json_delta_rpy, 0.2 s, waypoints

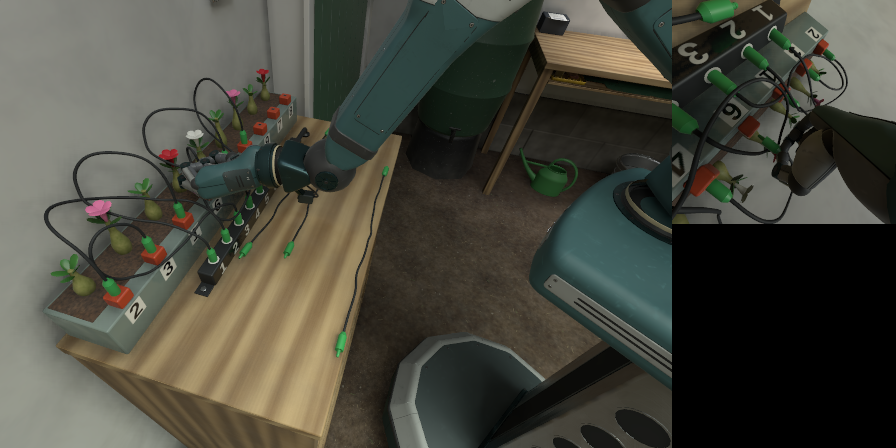R 598 452 989, 98 9 -15, -10 99 -7, 0, tips 17 38 107, 19 51 108, 7 45 62. Base. Camera 112 580 1335, 50 -47 -72, -64 -77 6

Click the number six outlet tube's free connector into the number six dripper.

{"arm": {"position": {"x": 1.1, "y": 0.5, "z": -6.8}, "rotation": {"roll": -0.3, "pitch": 0.6, "yaw": 0.2}, "thumb": {"thumb_x": 1.9, "thumb_y": 7.5, "thumb_z": -3.9}, "index": {"index_x": 2.0, "index_y": -7.2, "index_z": -5.0}, "middle": {"middle_x": 0.0, "middle_y": -0.7, "middle_z": 0.7}}, "base": {"forward": -0.1, "left": 0.0, "turn_left": 0.0}}
